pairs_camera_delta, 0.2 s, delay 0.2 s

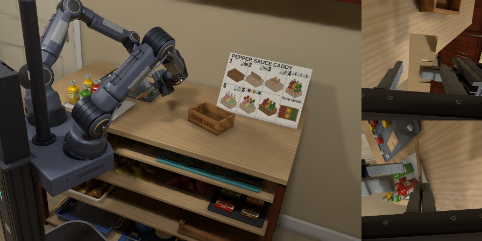R -131 -137 1807, -55 32 77, 44 89 -6, 3. L -137 -184 1839, 45 89 -5, 55 -32 -77, 66. Base. Camera 962, 7 -86 -50

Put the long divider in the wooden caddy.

R: position x=+26 y=+1 z=+7 rotation rx=-3.4 ry=-11.4 rz=-14.7 grip=-2 | L: position x=-74 y=-32 z=+10 rotation rx=+6.7 ry=-2.7 rz=+6.1 | base forward=+0 left=+0 turn_left=+0.0
